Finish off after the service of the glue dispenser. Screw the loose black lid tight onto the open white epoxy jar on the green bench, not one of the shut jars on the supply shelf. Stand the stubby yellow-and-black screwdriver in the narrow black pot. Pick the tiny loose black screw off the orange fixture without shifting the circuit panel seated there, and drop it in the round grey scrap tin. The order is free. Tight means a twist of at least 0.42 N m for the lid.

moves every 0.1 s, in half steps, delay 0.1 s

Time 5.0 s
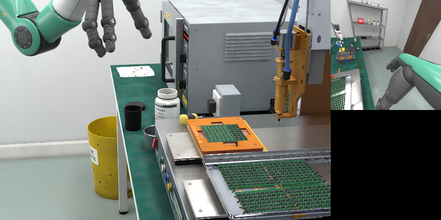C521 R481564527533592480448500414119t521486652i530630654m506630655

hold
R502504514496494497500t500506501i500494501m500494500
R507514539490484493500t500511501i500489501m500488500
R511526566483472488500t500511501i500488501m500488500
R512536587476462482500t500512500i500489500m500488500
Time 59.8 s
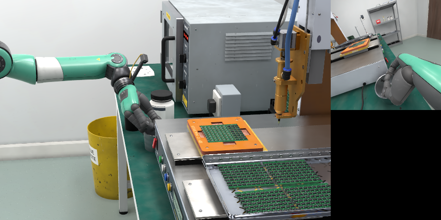C521 R495658629570568478470500405000t524548633i528565636m509555581

hold
Rt501502500i500498499
Rt501500500i500499500
Rt500499500i500501500
Rt500498500i500502500
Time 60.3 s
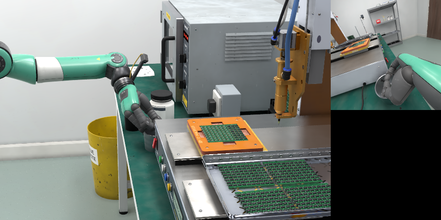C521 R495657629570568478470500405000t524548633i528565636m509555581

Rt499496500i499507500m500500502
Rt500491500i499511500m500499506
Rt500493500i499509500m500500508
Rt500496500m500500507
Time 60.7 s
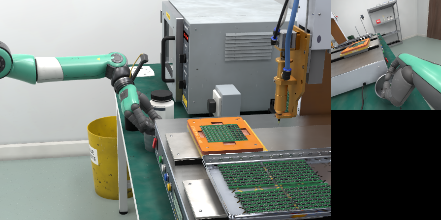C521 R495657629570568478470500405000t524544633i527572636m509554584

Rm500500505
Rm500500503
Rm500500502
hold
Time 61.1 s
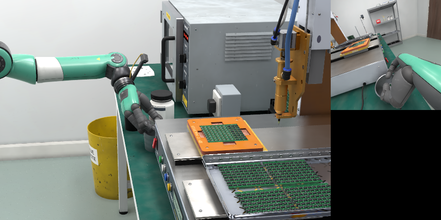C521 R495657629570568478470500405006t524539633i527577636m509554592

hold
R500476500t501495500i499505500
R501446497t500490500i498511499
R501420493t501487500i498515500
R500406485t497484509i496517509
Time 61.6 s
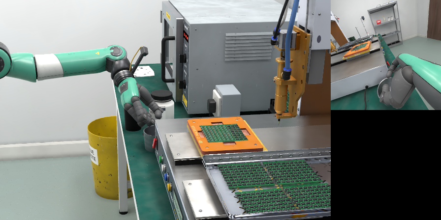C521 R495649629570568478470500405016t524533633i526584635m509554592

R498402472t497484516i496517519
R498406463t498485517i498510516
R500422467t502490511
R499440474t501496504i500503502
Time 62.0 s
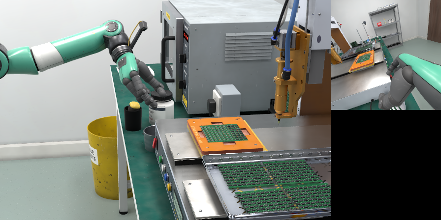C521 R495628622570569479470500404045t522513650i522603653m509554592

R499458483
R499472489t500499501
R500486496
Rt499498500
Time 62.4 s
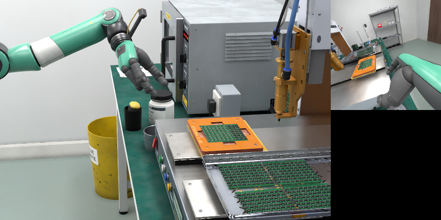C521 R495620619570568478470500405049t523511653i521606655m509554592

hold
hold
Rt499500500
hold
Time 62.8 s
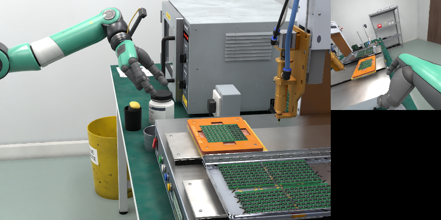C521 R495620619570568478470500405050t522509653i521606655m509554592

hold
hold
hold
hold
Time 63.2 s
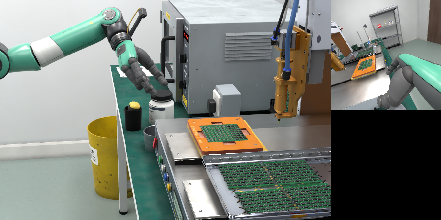C521 R495620619570568478470500405050t521510653i521606655m509554592

done
